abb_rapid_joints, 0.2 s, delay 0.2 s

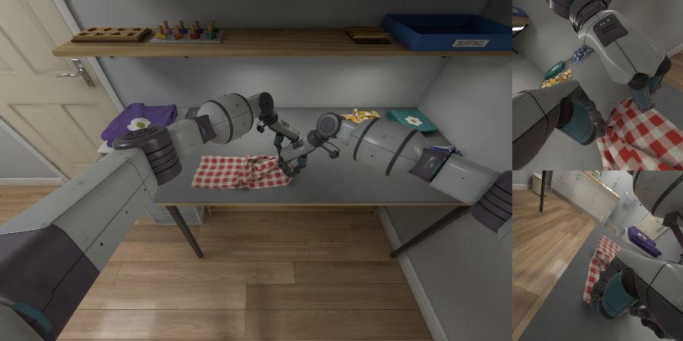R joints 76 44 -74 87 99 -58 -55, 699 -137 866, -1 0 -100, 7 100 0, 0, tips 20 39 152, 30 57 153, 7 60 154. L joints 86 8 -81 48 103 -60 -60, 819 -130 867, -2 0 -100, -2 100 0, 0, tips 22 -42 154, 29 -61 154, 4 -58 153. Torso joints 523. Base. Head 0 49. Camera 162 0 1494, 66 0 -75, 0 -100 0
T_ROB_R: MoveAbsJ [76.3,43.7,-74.4,86.7,98.8,-58.5,-54.7], vmax, fine, tool0;
T_ROB_R: g_MoveTo 0.0;
T_ROB_R: Set_thumb [20.3,38.9,152.4];
T_ROB_R: Set_index [29.9,57.1,153.0];
T_ROB_R: Set_middle [7.4,59.9,154.2];
T_ROB_L: MoveAbsJ [86.0,7.7,-81.0,47.9,103.5,-59.6,-60.1], vmax, fine, tool0;
T_ROB_L: g_MoveTo 0.0;
T_ROB_L: Set_thumb [22.1,-41.8,153.9];
T_ROB_L: Set_index [29.4,-61.2,154.5];
T_ROB_L: Set_middle [4.1,-57.6,152.9];
Set_torso [522.6];
Set_base [0.0,0.0,0.0];
Set_head [0.0,48.8];

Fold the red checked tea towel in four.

T_ROB_R: MoveAbsJ [75.1,44.0,-75.1,84.9,99.6,-57.3,-57.6], vmax, fine, tool0;
T_ROB_R: Set_thumb [25.3,75.7,137.4];
T_ROB_R: Set_index [27.8,36.4,142.1];
T_ROB_R: Set_middle [7.1,48.7,147.6];
T_ROB_L: MoveAbsJ [84.6,5.3,-80.8,44.4,102.9,-58.4,-62.0], vmax, fine, tool0;
T_ROB_L: Set_thumb [25.9,-82.2,136.2];
T_ROB_L: Set_index [28.3,-35.1,141.5];
T_ROB_L: Set_middle [6.8,-48.3,147.3];
Set_head [-0.2,48.8];
